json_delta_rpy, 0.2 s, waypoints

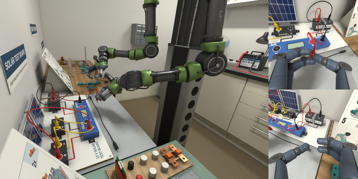R 438 -252 136, 73 30 -61, 43 -90 7, 17, tips 0 -18 130, 12 17 131, -12 17 130. L 445 -34 98, 73 -33 -60, -37 -93 6, 0, tips 0 6 128, 12 -13 131, -12 0 127. Base. Camera 608 632 421, -46 -80 -37, -88 47 8

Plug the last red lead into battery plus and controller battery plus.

{"right": {"position": {"x": 0.1, "y": 0.0, "z": 0.0}, "thumb": {"thumb_x": 0.0, "thumb_y": -0.2, "thumb_z": 0.1}, "index": {"index_x": 0.0, "index_y": 0.1, "index_z": -0.3}, "middle": {"middle_x": 0.0, "middle_y": 0.4, "middle_z": 0.1}}, "left": {"position": {"x": 9.6, "y": -9.4, "z": 5.0}, "rotation": {"roll": -7.1, "pitch": 0.1, "yaw": 5.0}, "thumb": {"thumb_x": 0.0, "thumb_y": -14.0, "thumb_z": -9.0}, "index": {"index_x": 0.0, "index_y": 18.0, "index_z": -11.0}, "middle": {"middle_x": 0.0, "middle_y": 6.6, "middle_z": -4.9}}}
